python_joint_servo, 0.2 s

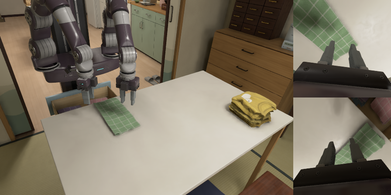R joints -19 15 20 111 0 35 -30, 380 -77 885, -1 -1 -100, -76 65 0, 39. L joints -15 33 8 94 1 42 -35, 486 74 885, 3 -2 -100, 76 65 1, 39. Torso joints 628. Base. Camera 1170 -279 1420, -69 46 -56, 53 85 4
right.servo_j([-0.338, 0.260, 0.353, 1.936, -0.004, 0.603, -0.521])
right.gripper.move(0.039)
left.servo_j([-0.256, 0.579, 0.148, 1.645, 0.023, 0.734, -0.619])
left.gripper.move(0.039)
torso.move(0.628)
base.move(0.000, 0.000, 0.000)

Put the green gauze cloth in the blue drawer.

right.servo_j([-0.340, 0.291, 0.345, 1.899, -0.005, 0.619, -0.667])
right.gripper.move(0.043)
left.servo_j([-0.249, 0.552, 0.163, 1.682, 0.022, 0.720, -0.778])
left.gripper.move(0.043)
